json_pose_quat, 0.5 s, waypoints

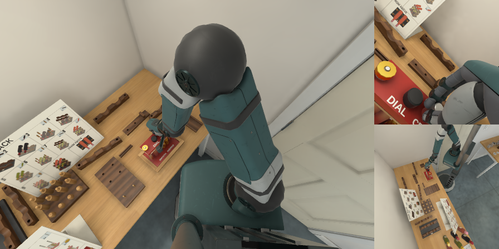R 306 334 207, 4 -3 -100, 56 83 0, 6, tips 15 35 124, 23 51 124, 10 60 125. Base. Head 4 64. Camera 1 178 929, 44 3 -90, 6 -100 0
{"arm": {"position": [0.306, 0.334, 0.207], "rotation": [0.026, 0.292, 0.956, -0.010], "gripper": 0.006, "thumb": [0.015, 0.035, 0.124], "index": [0.023, 0.051, 0.124], "middle": [0.010, 0.060, 0.125]}, "base": [0.000, 0.000, 0.000], "head": [0.065, 1.110]}

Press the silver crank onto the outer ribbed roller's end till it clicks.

{"arm": {"position": [0.306, 0.333, 0.207], "rotation": [0.018, 0.302, 0.953, -0.008], "gripper": 0.000, "thumb": [0.013, 0.057, 0.115], "index": [0.022, 0.049, 0.123], "middle": [0.005, 0.042, 0.116]}}
